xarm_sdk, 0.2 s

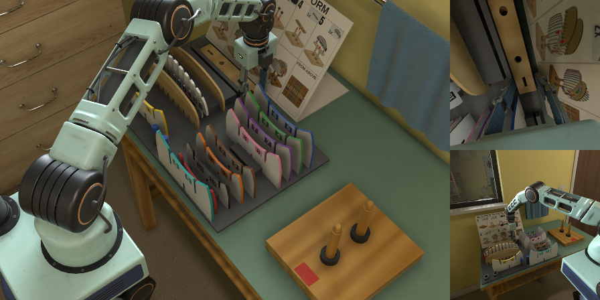R 635 244 38, 0 0 -100, 100 -1 0, 52. Base. Camera -65 -584 1195, 36 49 -80, 80 -60 -1
arm.set_servo_cartesian([634.8, 243.6, 37.8, -179.9, 0.0, 89.7])
arm.set_gripper_position(320)
base.move(0.0, 0.0, 0.0)

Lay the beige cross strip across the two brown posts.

arm.set_servo_cartesian([634.8, 243.5, 37.8, -179.9, 0.0, 89.7])
arm.set_gripper_position(73)
